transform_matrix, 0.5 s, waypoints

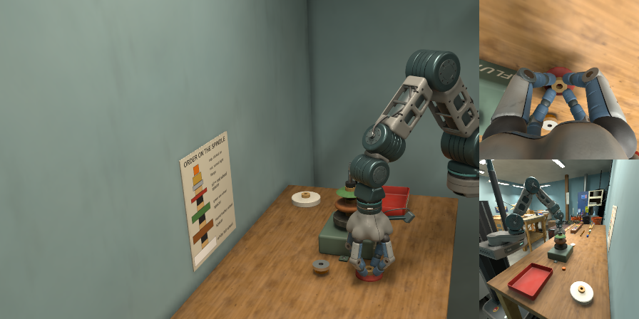R 435 326 26, 1 0 -100, 41 91 0, 25, tips 0 -21 156, 22 0 157, 0 23 157, -22 0 157. Base. Camera 217 1485 724, 41 -86 -32, -91 -41 -8
matrix: -0.910 0.414 0.008 0.435 0.414 0.910 -0.004 0.326 -0.009 -0.001 -1.000 0.026; gripper: 0.025; thumb: 0.000 -0.021 0.156; index: 0.022 0.000 0.157; middle: 0.000 0.023 0.157; ring: -0.022 0.000 0.157
base: 0.000 0.000 0.000

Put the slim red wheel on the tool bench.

matrix: -0.910 0.414 0.008 0.437 0.414 0.910 -0.004 0.323 -0.009 -0.001 -1.000 0.056; gripper: 0.044; thumb: 0.000 -0.032 0.157; index: 0.031 0.000 0.157; middle: 0.000 0.032 0.157; ring: -0.031 0.000 0.157
